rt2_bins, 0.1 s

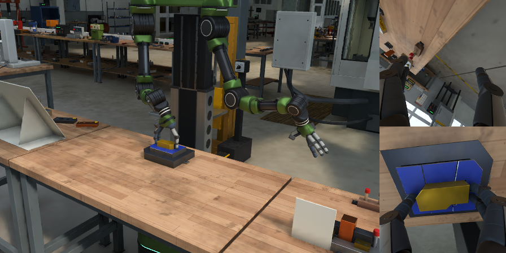R 370 118 971, 0 -2 -100, -12 -99 2, 103, tips 0 -61 146, 12 59 146, -12 59 147. L 246 825 1026, 19 62 -77, -83 -32 -46, 126, tips 0 75 145, 12 -74 147, -12 -74 147. Base. Camera 1803 992 1621, -84 -44 -32, -47 88 2

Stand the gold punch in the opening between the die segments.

0 129 126 143 133 123 128 47 128 128 128 128 128 128 128 128 128 128 128 128 128 128 128 0 128 128 128 128 128 128 128 128 128 128 128 128
